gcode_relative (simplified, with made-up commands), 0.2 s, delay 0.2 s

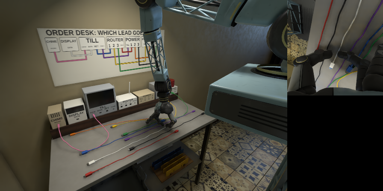R 505 -55 828, -15 5 -99, 98 15 -14, 13, tips 0 -20 158, 30 125 157, 0 17 160, -30 129 152. Base. Camera 67 530 1366, 68 -62 -40, -68 -73 -2

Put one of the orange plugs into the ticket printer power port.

G91 G1 X7.5 Y-1.5 Z0.6 A0.0 B0.0 C0.0 S13.3
M100 (ring) 0.0 -2.8 2.0
